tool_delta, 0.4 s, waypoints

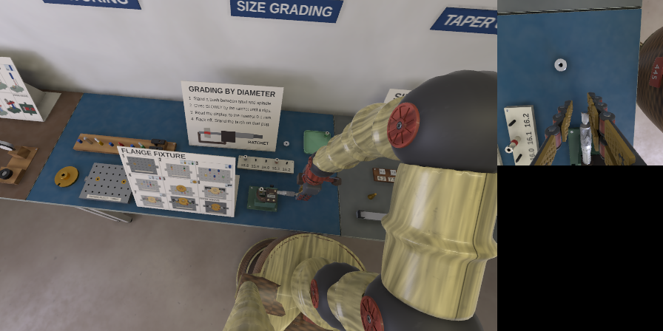R 216 857 270, -1 100 -1, -11 -1 -99, 26. Camera 941, 0 91 42, 100 0 0

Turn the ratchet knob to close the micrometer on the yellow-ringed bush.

R500500489500500500499
